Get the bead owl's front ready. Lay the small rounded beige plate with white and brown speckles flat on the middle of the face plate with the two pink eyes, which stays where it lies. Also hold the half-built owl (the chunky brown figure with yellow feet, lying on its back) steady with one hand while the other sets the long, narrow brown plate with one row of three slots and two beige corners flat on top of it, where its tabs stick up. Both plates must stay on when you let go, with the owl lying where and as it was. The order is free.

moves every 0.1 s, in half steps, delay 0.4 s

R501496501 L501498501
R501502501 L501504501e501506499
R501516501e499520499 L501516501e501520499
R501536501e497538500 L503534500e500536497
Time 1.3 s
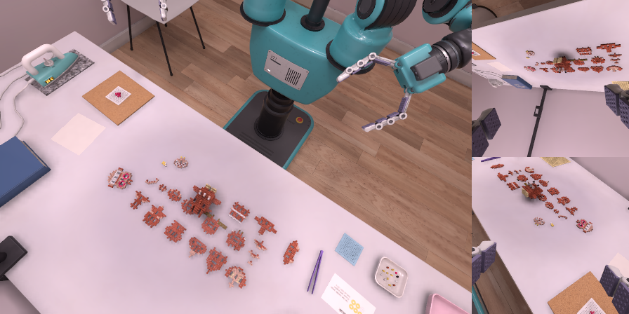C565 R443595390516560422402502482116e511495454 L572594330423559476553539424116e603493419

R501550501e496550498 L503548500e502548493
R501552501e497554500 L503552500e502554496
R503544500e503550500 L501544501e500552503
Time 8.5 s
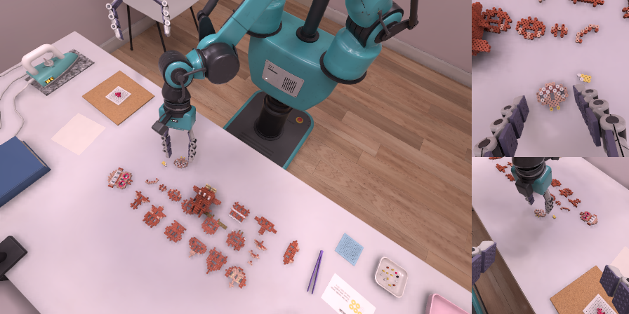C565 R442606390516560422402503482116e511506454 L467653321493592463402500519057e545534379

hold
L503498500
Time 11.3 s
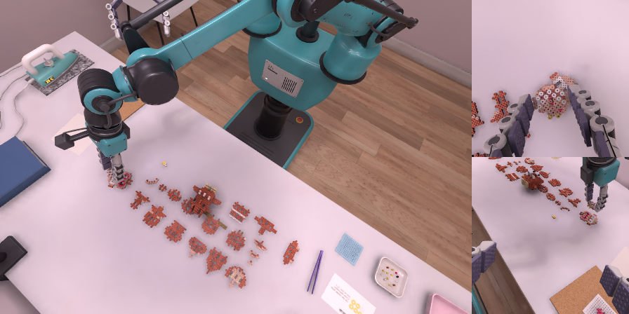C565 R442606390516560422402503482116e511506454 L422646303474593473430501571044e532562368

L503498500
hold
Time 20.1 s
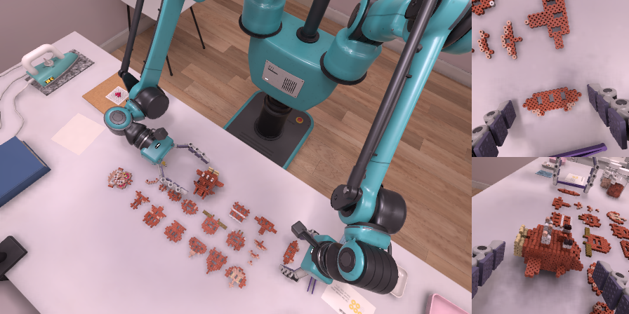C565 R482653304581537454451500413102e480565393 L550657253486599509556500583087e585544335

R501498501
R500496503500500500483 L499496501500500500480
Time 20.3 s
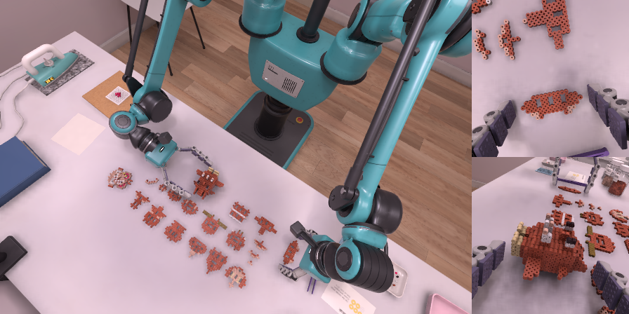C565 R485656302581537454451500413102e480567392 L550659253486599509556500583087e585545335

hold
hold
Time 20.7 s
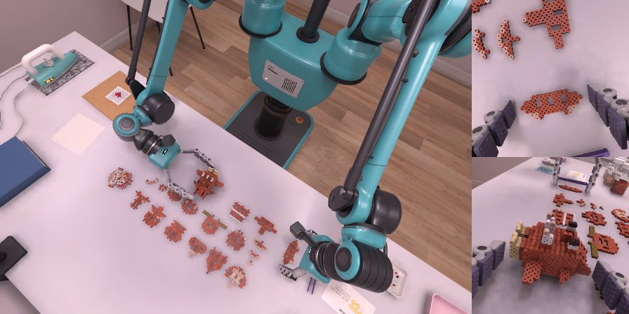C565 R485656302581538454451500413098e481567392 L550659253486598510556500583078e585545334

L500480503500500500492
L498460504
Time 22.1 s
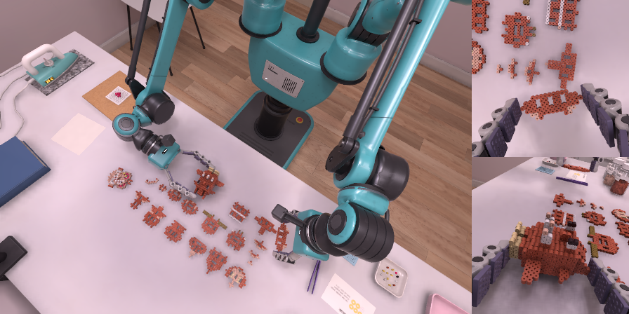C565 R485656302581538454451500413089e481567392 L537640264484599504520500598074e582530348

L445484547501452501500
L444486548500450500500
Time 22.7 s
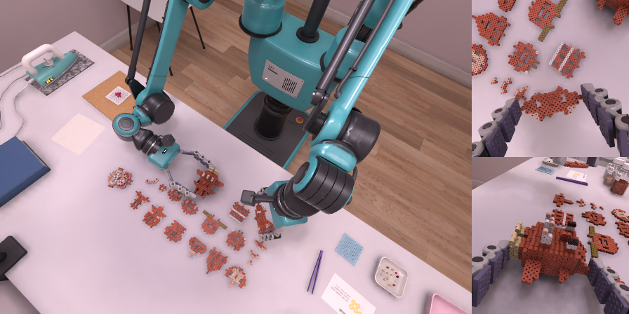C565 R485656302581538454451500413089e481567392 L522636276483599495474500596074e578523358

L444490548501452501500
L445492547500450500500
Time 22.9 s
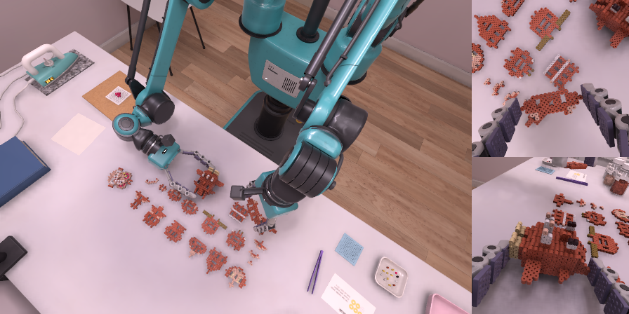C565 R485656302581538454451500413089e481567392 L518636279484599494463500593074e577522360

L445494547500450500500
L445496547500450500500
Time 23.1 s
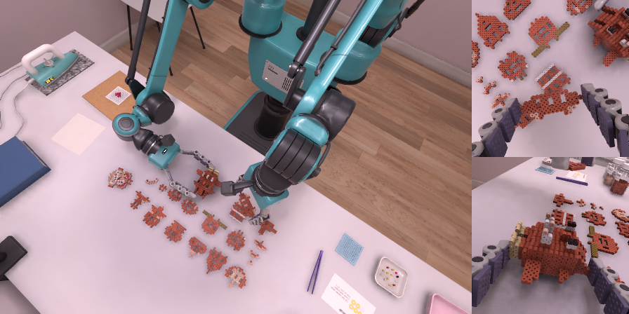C565 R485656302581538454451500413089e481567392 L513635284485599491448500585074e575521363

L444496548500450500500
L444498548500454500500
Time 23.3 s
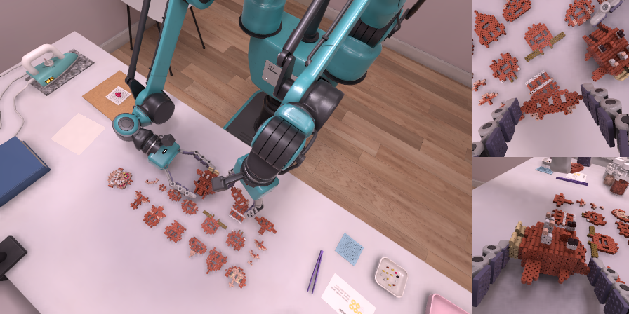C565 R485656302581538454451500413089e481567392 L509634287486599490439500579074e573521365

L444498548500464500500
L444502548501476501500
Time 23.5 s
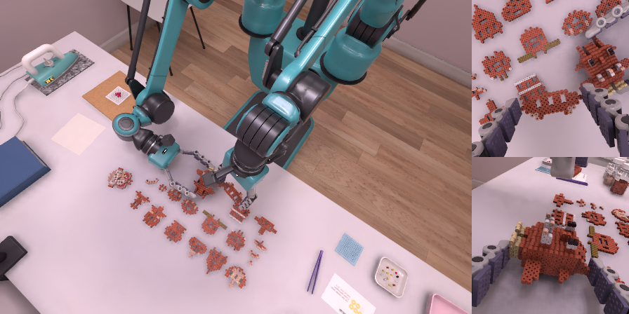C565 R485656302581538454451500413089e481567392 L505634291488599488428500569074e571521367

L451504541
L461508535
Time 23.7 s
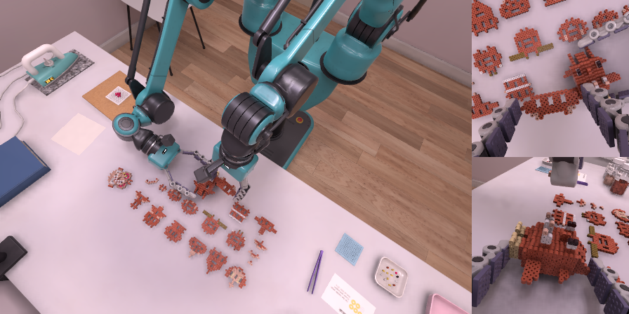C565 R485656302581538454451500413089e481567392 L500634294490599486419500559074e569521369

L478506523
hold
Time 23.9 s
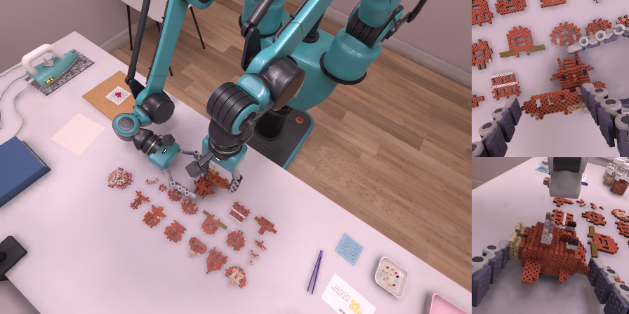C565 R485656302581538454451500413089e481567392 L495635298492599486414500551074e567521370

hold
R503498500 L501496501
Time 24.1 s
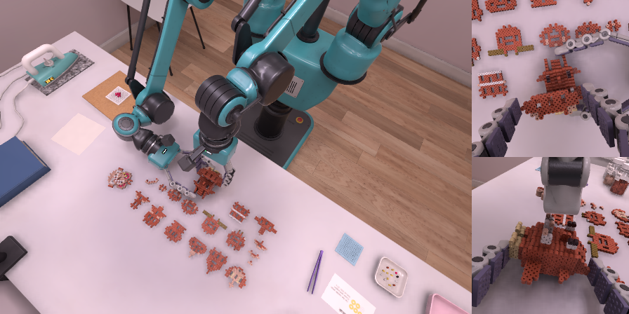C565 R485656302581538454451500413089e481567392 L491636302492599486413500550074e565522371

hold
hold
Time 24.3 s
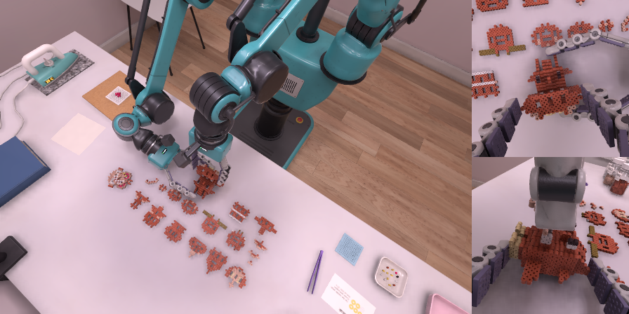C565 R485656302581538454451500413089e481567392 L490636303492599486413500550074e564522371

hold
hold
R503498500 L504498499
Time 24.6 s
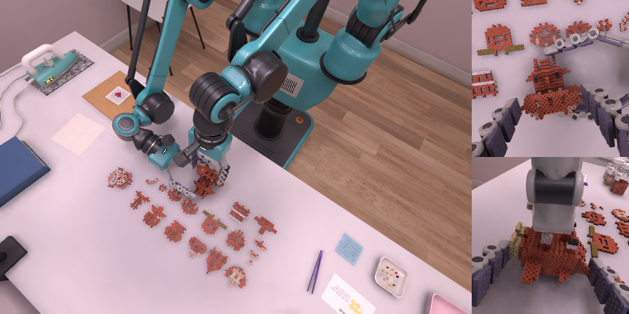C565 R485656302581537454451500413089e481567392 L490636303491599486413499550074e564522371

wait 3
R503498500
hold
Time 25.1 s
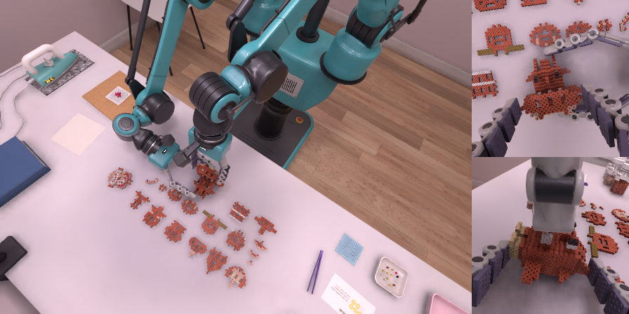C565 R485656302581537454451500413089e481567391 L490636303491599486413499550074e564522371

hold
L503506503493500504500
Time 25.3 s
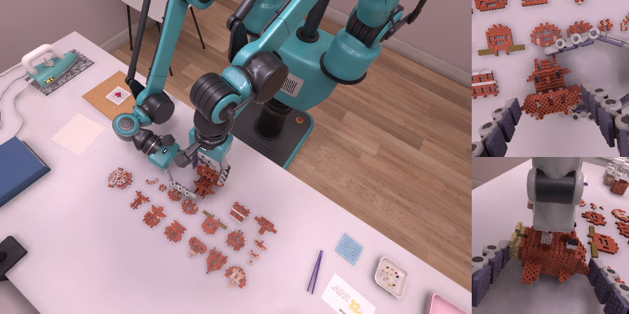C565 R485656302581537454451500413089e481567391 L490636303491599486413499550074e564522371

L504516504485500508500
L504522504480500510500
L504522504480500510500
L503516503
L503510503493500504500
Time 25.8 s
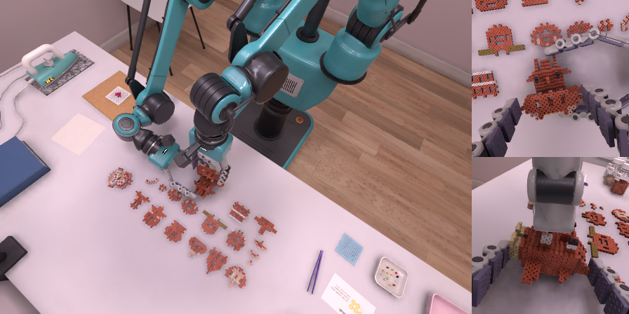C565 R485656302581537454451500413089e481567391 L490637303490598483413500550074e564522371

hold
hold
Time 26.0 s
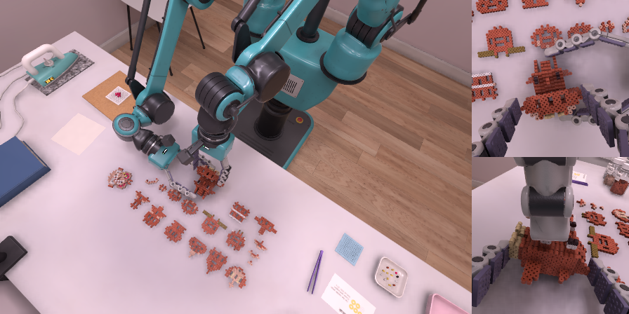C565 R485656302581537454451500413089e481567391 L490640303487596477413500550074e565521372

hold
L501498501
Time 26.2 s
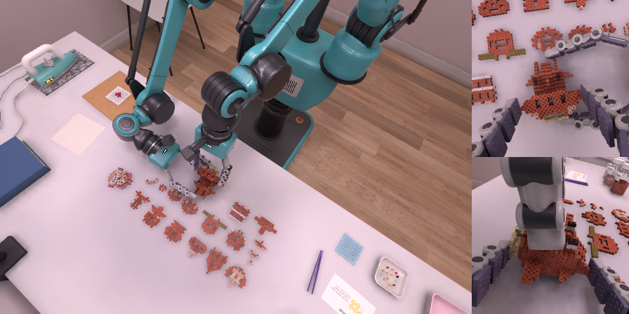C565 R485656302581537454451500413089e481567391 L491641303485596474413500550074e564521373

L499498501501498499500
L497498503
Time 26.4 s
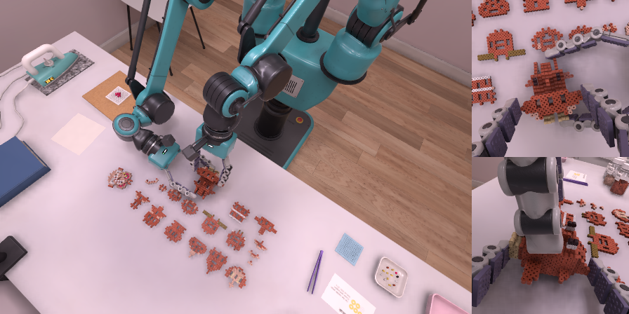C565 R485656302581537454451500413089e481567391 L491641303485595474413500550074e564521373

L497498503
hold
L501500499
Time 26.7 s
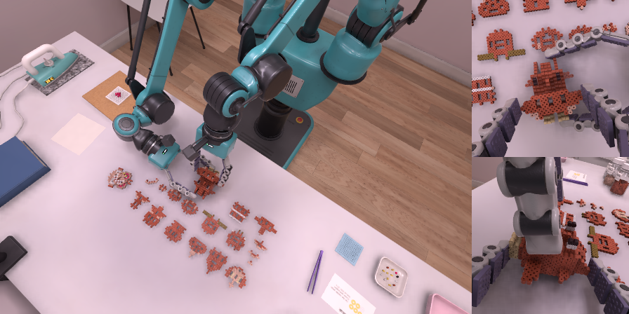C565 R485656302581537454451500413089e481567391 L490641303486596474413500549074e564521373

L502500496
L502500493501500499500
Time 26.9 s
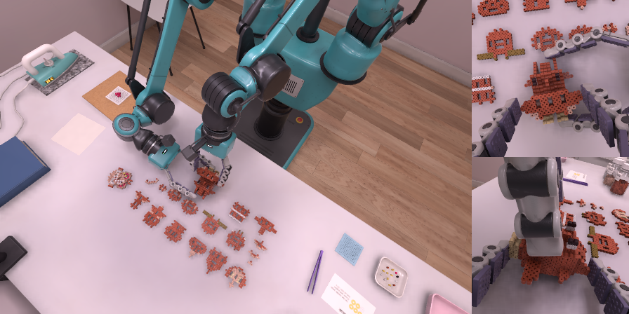C565 R485656302581537454451500413089e481567391 L490641304486596474413500549074e564522373

L500502492507500496500
L500502492515500492500
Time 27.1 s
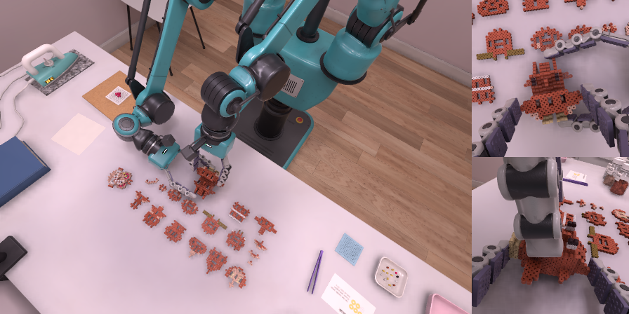C565 R485656302581537454451500413089e481567391 L490641304486596474413500549074e564522373

L500502492518500490500
L500504494519500488500
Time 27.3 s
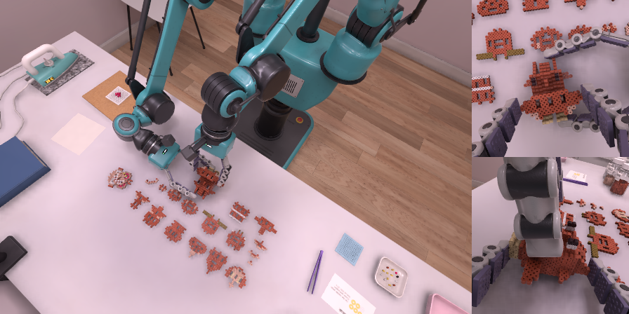C565 R485656302581537454450500413089e481567391 L490641303486596475413500549074e564522372

L503504497
L504504502
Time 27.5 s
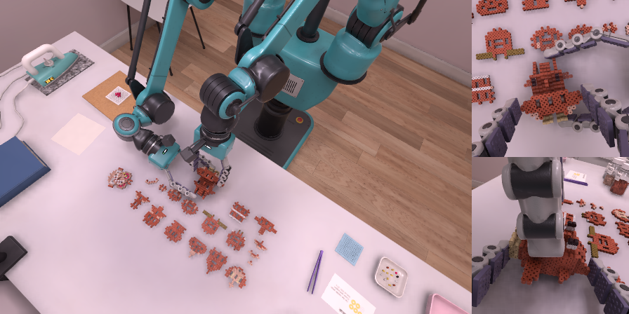C565 R485656302581537454450500413089e481567391 L490641303488597478413500549074e563523371

hold
hold
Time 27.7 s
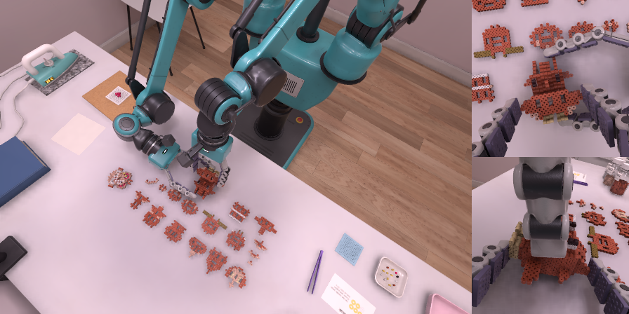C565 R485656302581537454451500413089e481567391 L490641302492598485413500549074e562524370

L504500504487500506500
L505496506475500511500
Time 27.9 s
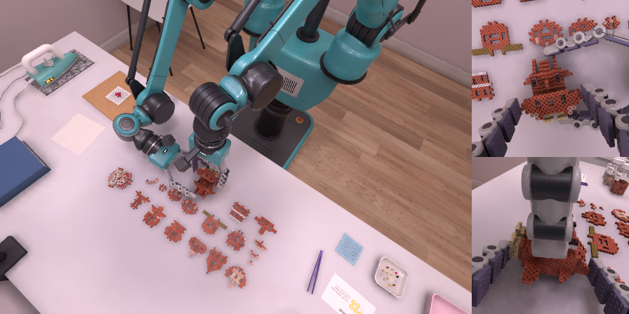C565 R485656302581537454451500413089e481567391 L490642302492599486413500549074e562525369

L507496507475500511500
L508496503485500508500
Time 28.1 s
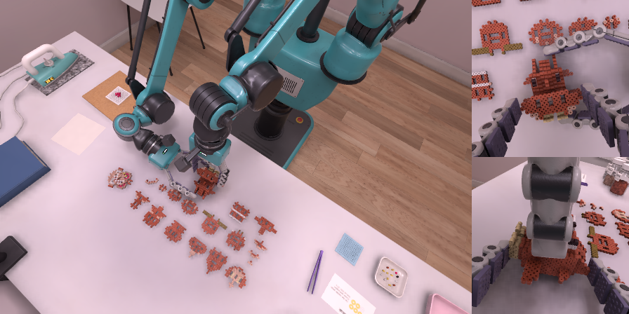C565 R485656302581537454451500413089e481567391 L490642303492599486413500549074e562525369

L507498499
L506498497
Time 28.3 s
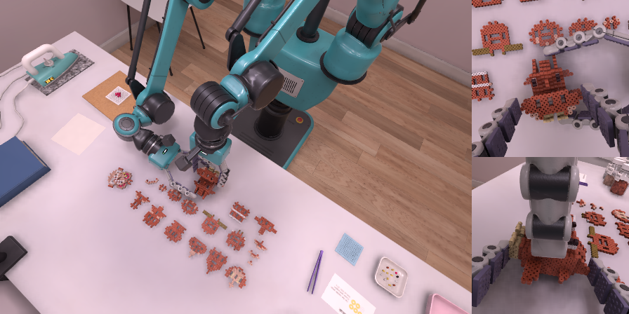C565 R485656302581537454451500413089e481567391 L490641303490598481413501549074e563523371

hold
L500500500
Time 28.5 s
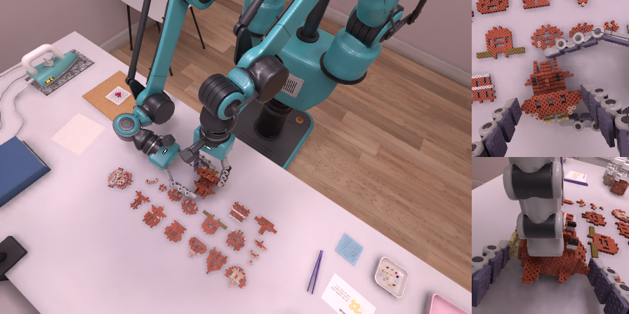C565 R485656302581537454451500413089e481567391 L491641303487596475413501549074e564522372

L496500498
L494500497501500499500
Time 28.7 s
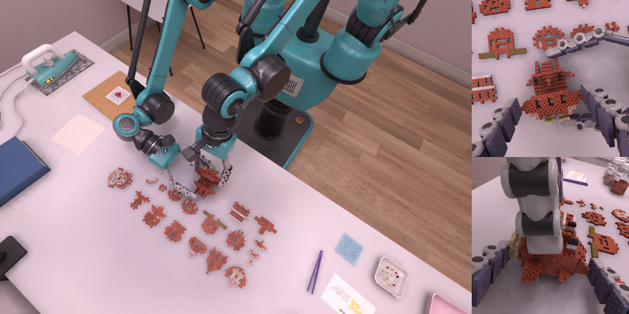C565 R485656302581537454451500413089e481567391 L491641303486596475413501549074e564522372

L493500495507500496500
L495502494515500492500
L497502494518500490500
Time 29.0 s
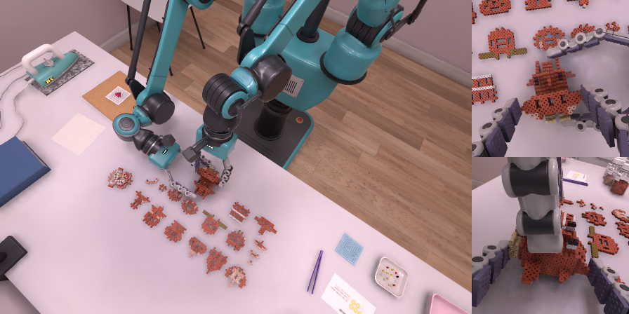C565 R485656302581537454451500413089e481567391 L491641303486596475413501549074e564522372

L500504497519500488500
hold
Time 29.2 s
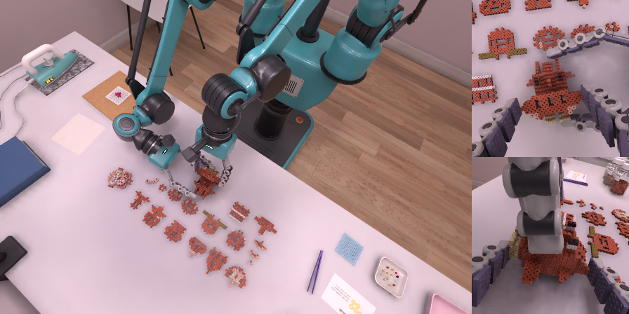C565 R485656302581537454451500413089e481567391 L491641303487596476413501549074e563522372

L501504501506500497500
L503504503
